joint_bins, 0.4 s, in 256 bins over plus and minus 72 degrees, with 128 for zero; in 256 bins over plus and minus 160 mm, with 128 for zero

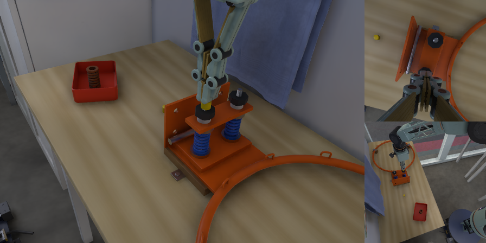R joints -46 51 75 0 54 128, 689 671 190, 0 0 -100, 99 14 0, 0. Torso joints 160. Camera 1007 358 465, -61 50 -62, 60 80 5

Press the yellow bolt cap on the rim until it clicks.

128 129 128 128 127 128 0 128
